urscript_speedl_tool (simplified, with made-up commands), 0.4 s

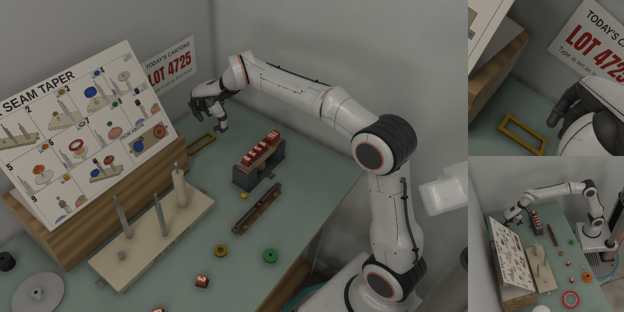R -88 809 938, 0 100 0, -72 0 69, 33, tips 22 29 162, 22 105 163, 9 62 106, -14 57 94, -30 56 85. Camera 920, -1 71 70, 100 1 0

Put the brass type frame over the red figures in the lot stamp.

speedl(in_tool([0.001, 0.089, 0.131, -0.02, 0.00, 0.02]), a=5)
rq_move(198)
set_thumb([0.004, 0.004, -0.006])
set_index([0.004, -0.009, -0.016])
set_middle([0.000, 0.000, 0.000])
set_ring([0.000, 0.000, 0.000])
set_little([0.000, 0.000, 0.000])
